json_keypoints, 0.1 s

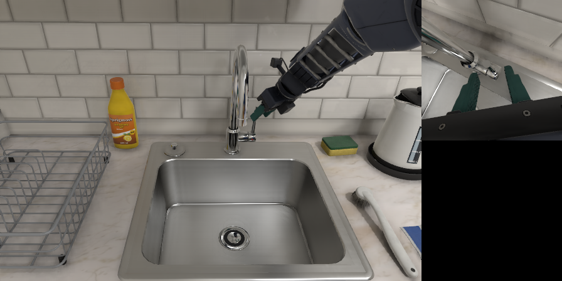R 896 293 138, 44 39 -81, 61 -79 -5, 40. Camera 57 452 584, 84 -1 -54, -1 -100 1
{"arm": {"points": [842.5, 246.3, 234.7, 877.3, 317.0, 139.4, 913.9, 270.0, 136.5]}}

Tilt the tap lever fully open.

{"arm": {"points": [861.2, 258.3, 225.8, 899.9, 324.6, 130.8, 928.3, 289.1, 128.5]}}
